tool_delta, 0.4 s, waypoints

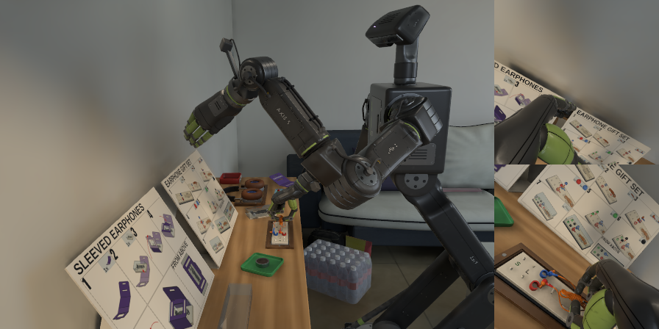R 98 536 1254, -15 99 0, -99 -15 2, 3, tips 17 33 106, 18 58 108, 7 44 64, -10 42 57, -22 41 52. L -101 134 953, -13 48 87, 87 -36 33, 96, tips 15 12 123, 21 -106 124, 4 -106 125, -13 -107 122, -28 -104 102. Base. Camera 567, -1 25 97, 100 3 0

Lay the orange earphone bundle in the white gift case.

R500500503498500501497t500503498i501495497m500500500r500500500l500500500 L500500500500500500500 B500500500
